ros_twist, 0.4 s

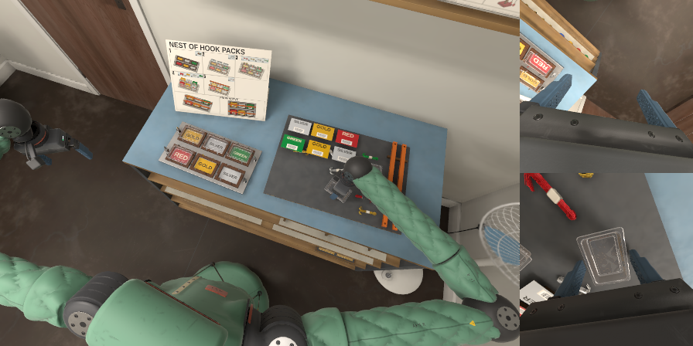R 589 -423 31, 0 0 -100, -88 48 0, 74. L 445 469 291, 0 0 -100, -34 94 0, 110. Base. Camera 214 -148 1000, 37 5 -93, 17 -99 2

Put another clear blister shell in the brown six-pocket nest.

right_twist: {linear: {x: -0.001, y: 0.000, z: 0.001}, angular: {x: 0.00, y: 0.00, z: 0.00}}
right_gripper: {position: 0.062}
left_twist: {linear: {x: 0.000, y: 0.000, z: 0.000}, angular: {x: 0.00, y: 0.00, z: 0.00}}
left_gripper: {position: 0.110}
cmd_vel: {linear: {x: 0.000, y: 0.000}, angular: {z: 0.000}}
